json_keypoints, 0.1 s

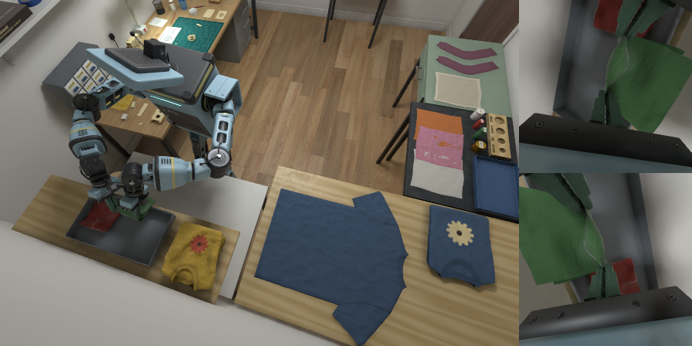R 636 46 406, 46 19 -87, 88 3 47, 3. L 621 153 407, 49 -9 -87, -86 -17 -47, 4. Base. Camera 686 805 1382, -39 -24 -89, -41 91 -7
{"right": {"points": [580.7, 22.4, 510.2, 625.5, 45.5, 400.7, 646.1, 46.2, 411.8]}, "left": {"points": [561.9, 163.0, 510.8, 610.6, 150.5, 401.1, 631.6, 154.7, 412.7]}, "base": [0.0, 0.0, 0.000]}

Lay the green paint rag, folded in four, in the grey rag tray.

{"right": {"points": [599.2, 25.4, 494.7, 647.4, 48.1, 386.4, 669.8, 48.6, 399.6]}, "left": {"points": [581.2, 164.0, 495.0, 633.8, 152.4, 387.0, 655.7, 156.7, 400.3]}}
